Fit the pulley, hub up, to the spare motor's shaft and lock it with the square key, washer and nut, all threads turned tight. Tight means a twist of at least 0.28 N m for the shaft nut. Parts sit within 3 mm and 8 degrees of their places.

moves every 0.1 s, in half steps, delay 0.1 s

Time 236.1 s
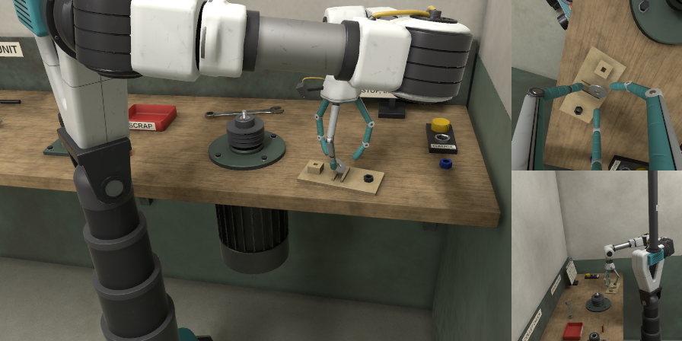C531 R540638491500600500543500590062t500463699i532519699m468519699e549553404

hold
hold
R499498494
R504498486
R507500480
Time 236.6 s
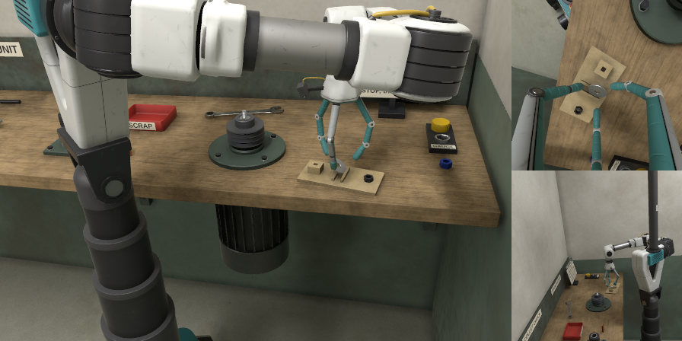C531 R540638491500600500543500590062t500463699i532519699m468519699e549553403

R508500474
R510500473
R508498474
R506502483
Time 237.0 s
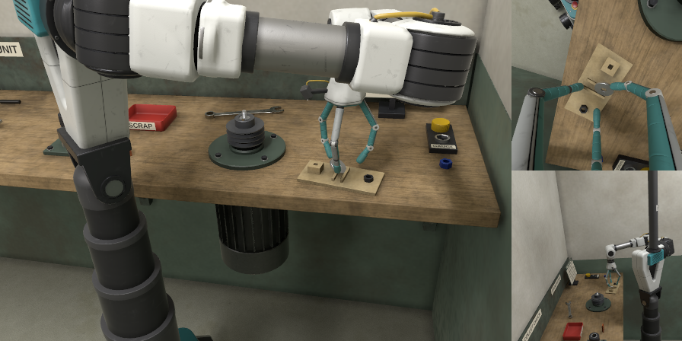C531 R542639487500600500543500590062t500463699i533519700m468519699e549552398

R503508489
R498512497i498499500
R497514499
R496516500i496498500
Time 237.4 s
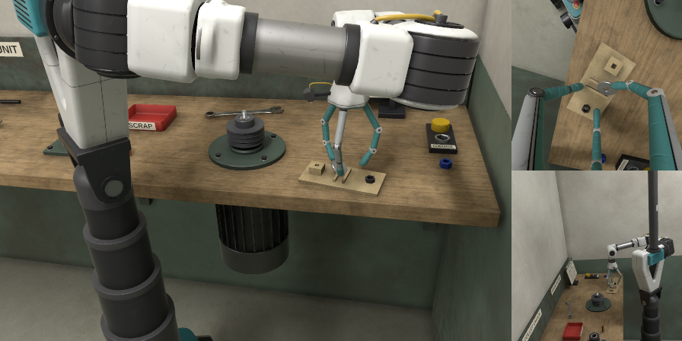C531 R542639485500600501543500590064t500463699i535520699m468519699e549553397

R496518500
R496516500i494497500
R495510503i498499500
R492508502i501500500
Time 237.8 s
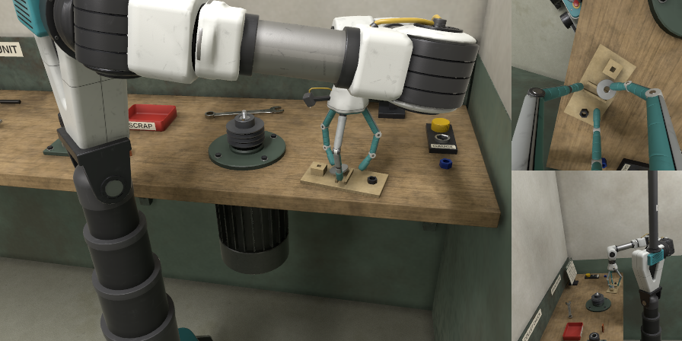C531 R542642485500600500543500590060t500463699i531518699m468519699e549554398

R492508502i502501500
hold
hold
R495492503
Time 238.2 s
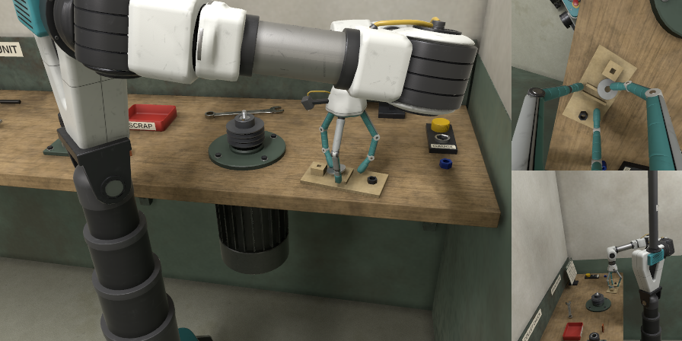C531 R541644485500600500543500590061t500463699i532518699m468519699e549555398

R494484506
R491478517
R488476528
R487478533
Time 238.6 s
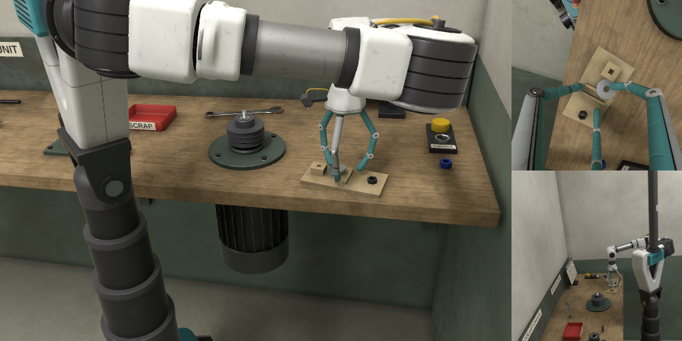C531 R541641486500600500543500590062t500463699i532519699m468519699e549554400

R489480532e503488528
R492486521
hold
R495496503
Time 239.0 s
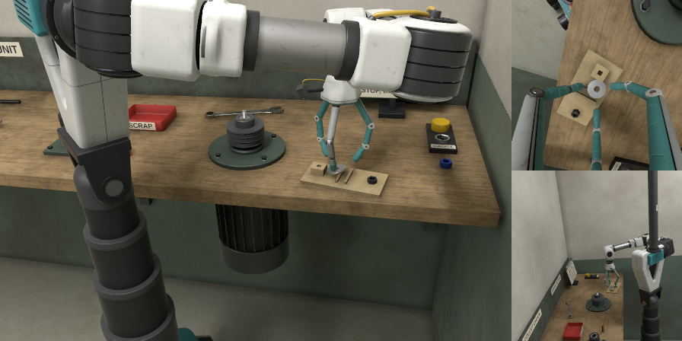C531 R540639491500600500543500590062t500463699i532519699m468519699e549552404

hold
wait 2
Rt500499500
Rt500491502i508505502m492504502
Rt500472504i524514504m476514504
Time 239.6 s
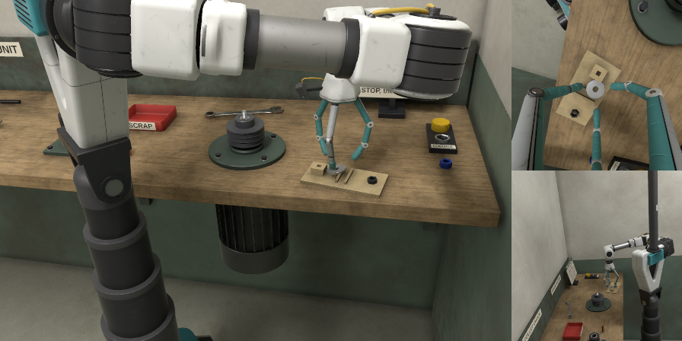C531 R539639491500600500543500590067t500460700i535520700m466520700e549552404

R498498501t500455502i539523502m461523502
Rt500456497i539523497m461523497
Rt500473496i525514496m475514496
Rm489506497
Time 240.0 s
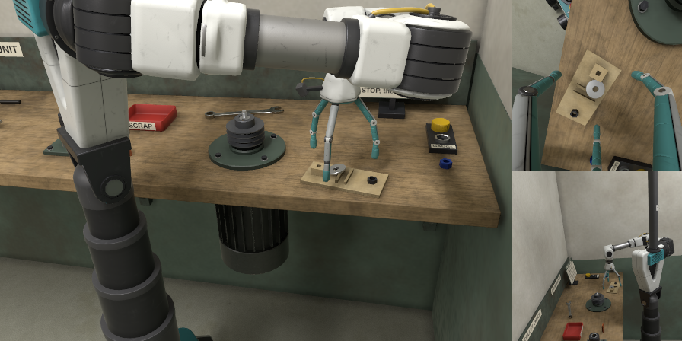C531 R539639491500600500543500590174t500407700i581547700m420547700e549552404

hold
hold
R496498500499502498500t500503500i498499500m502499500
R496498500497506495500t500508500i493496500m507496500
R494498501497514490500t500512500i490494500m510494500
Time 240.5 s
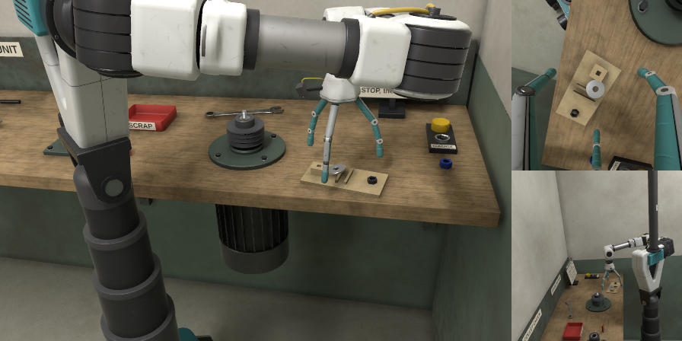C531 R539639491500600500544500590175t500406700i582547700m418547700e550552404

R492498502495520487500t500511500i490495500m510494500
R491498501495524484500t500511500i490495500m510494500
R489498502494524482500t500511500i491495500m510494500
R489498502494526482500t500511500i491494500m510494500
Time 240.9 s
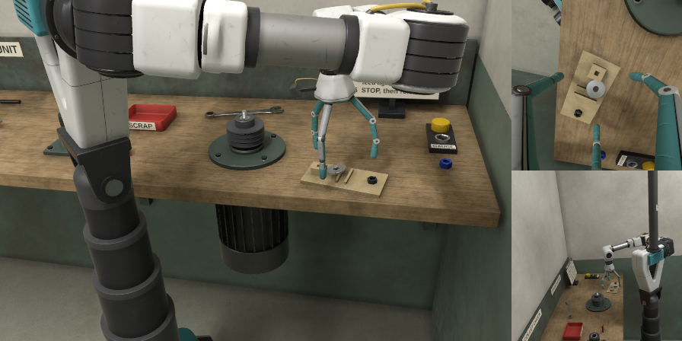C531 R539639491507600497553499585142t500423700i567539700m433539700e550551407

R489498502494526482500t500511500i491494500m510494500
R489498502494526482500t500511500i491495500m510494500
R489498502497524483500t500511500i490495500m510494500
R492498502498518485500t500511500i490495500m510494500
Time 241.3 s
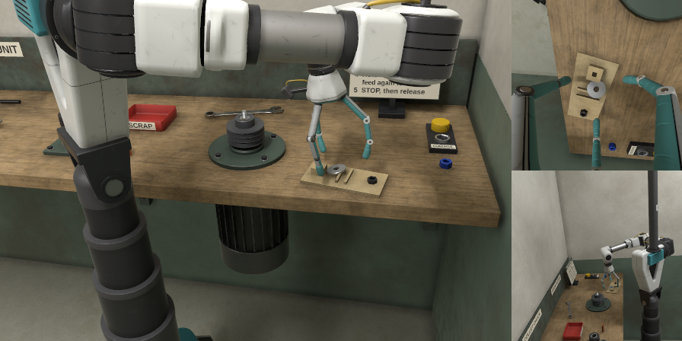C531 R538639491516598492565496576112t500438700i555532700m446531700e550551412

R494498501498514489500t500511500i490494500m510494500
Rt500511500i490494500m510494500
Rt500512496i490494500m511494495
Rt500512485i490494490m511494485
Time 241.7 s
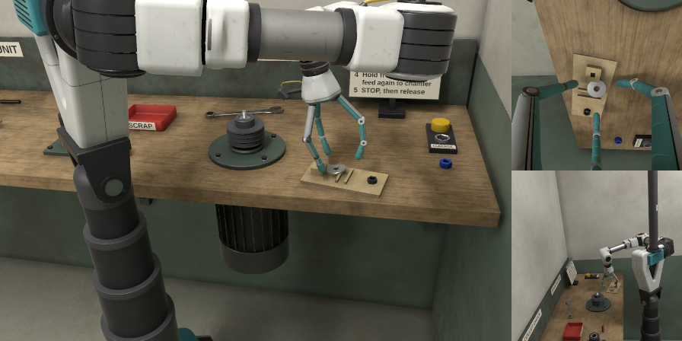C531 R538639491521597489571492570077t500456699i540524700m462522698e549551416

Rt500512474i490494479m510495474
Rt500508477i490494471m505498483
Rt500504487i497498487m502499487
Rt500500498i500500497m500500499
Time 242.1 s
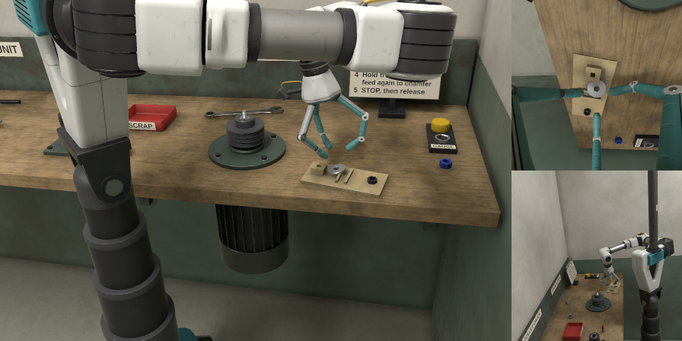C531 R538639491521597489571492570050t500469671i526515673m472516675e549551416

Rt500504498i497498501m505497496
Rt500501499i498499499m501499499
Rt500505498i494497497m505497497
Rt500507496i491495495m508495496
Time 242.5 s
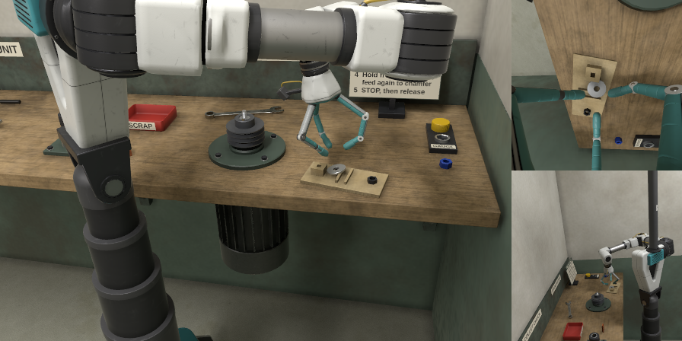C531 R538639491521597489571492570045t500471669i525514673m475514671e549551416

Rt500508496i491495495m509495496
Rt500495500i506503497m495503499
Ri509505499
hold
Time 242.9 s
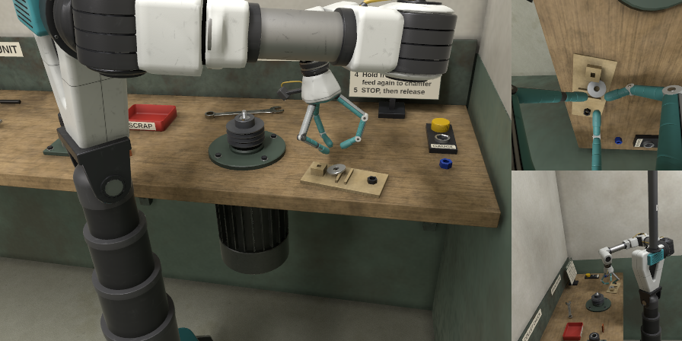C531 R538639491521597489571492570038t500474667i522513668m479512667e549551416

hold
Rt500499500
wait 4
R498502501
R498510501
R497522499
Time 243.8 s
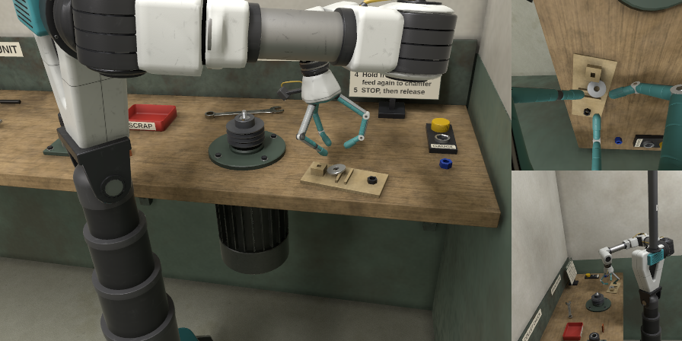C531 R538639491521597489571492570047t500470667i526515668m474515668e549551416

R499532498
R501536497
R503536498
R502532499
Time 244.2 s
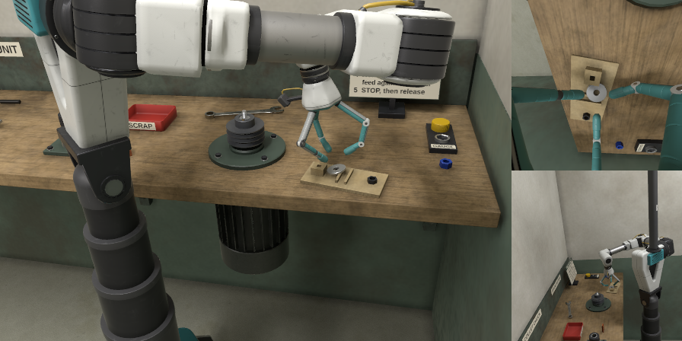C531 R538644491521597489571492570047t500470667i526515668m474515668e549553416

R502528499
R501520497
R501514497
hold
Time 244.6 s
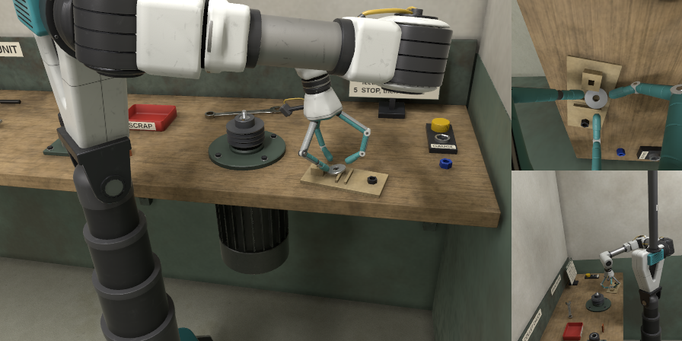C531 R539649490521597489571492570047t500470667i526515668m474515668e548556416

hold
R498500501
hold
hold
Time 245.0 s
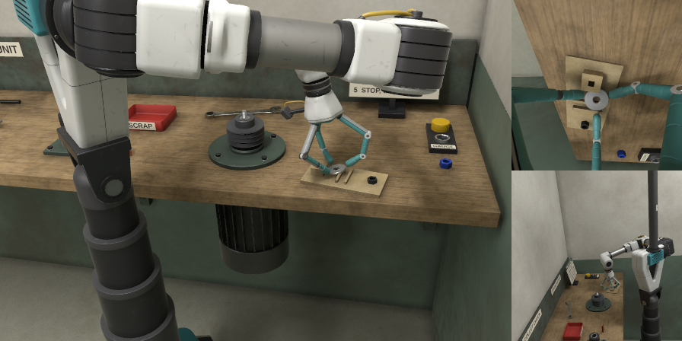C531 R539650490521597489571492570047t500470667i526515668m474515668e548556416

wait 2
R498502501502500499500
R500506500
R501510497504500500500
R501510497
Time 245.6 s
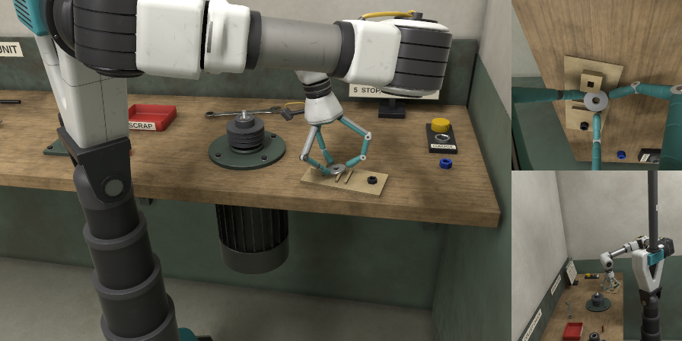C531 R540651490521597490571492570047t500470667i526515668m474515668e548556416

R499508498
hold
hold
hold
Rt500505500i496498500m504497500
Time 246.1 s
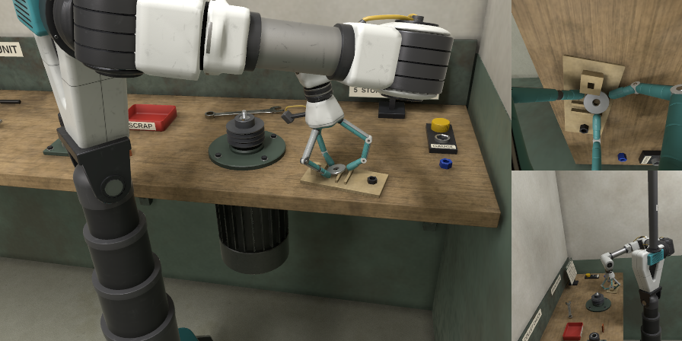C531 R540652490521597492571491570047t500470667i526515667m474515668e548557414

hold
Rt500505500i496497500m505497500
Rt500503498i496497498m505498497
Rt500512493i485491492m515492491
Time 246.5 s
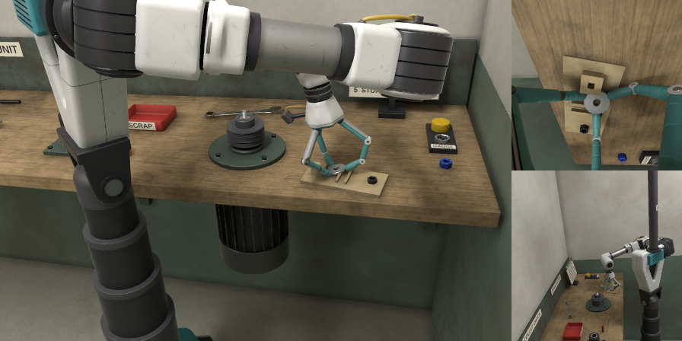C531 R540652490521597492571491570039t500474667i523513668m478513668e548557414

Rt500521488i476486485m524486485
Rt500522487i473485484m526484484
Rt500519490i474487485m525485485
Rt500518490i475488486m523486486
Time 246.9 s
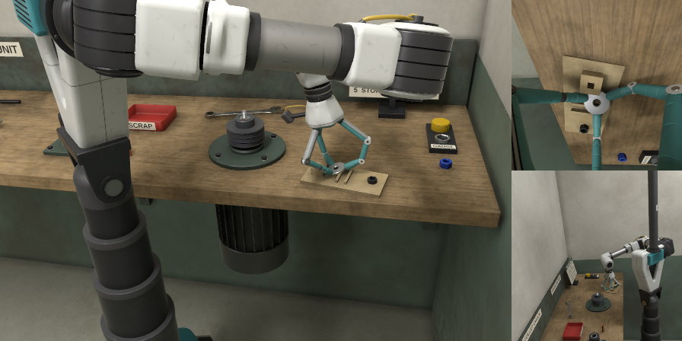C531 R540652490521597492571491570034t500478664i522511665m480512665e548557414

Rt500517491i475488487m523486487
Ri476489487m522486488
hold
Rt500516492m522487488
hold
Ri476490487
hold
R498496501
R500494500
R500490500
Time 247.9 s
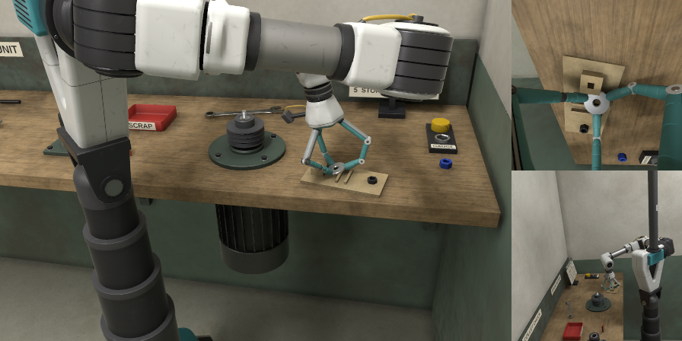C531 R540652490521597491571491570034t500478664i522512665m480512665e548557414

R502486499
R499482498
R499484498
R499488498
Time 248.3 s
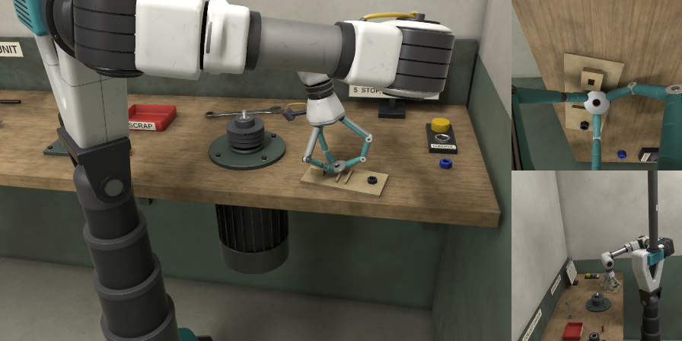C531 R540650490521597492571491570034t500477664i522512665m480512665e549556414

hold
R498496501
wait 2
Rt500515493i476491487m521488489
hold
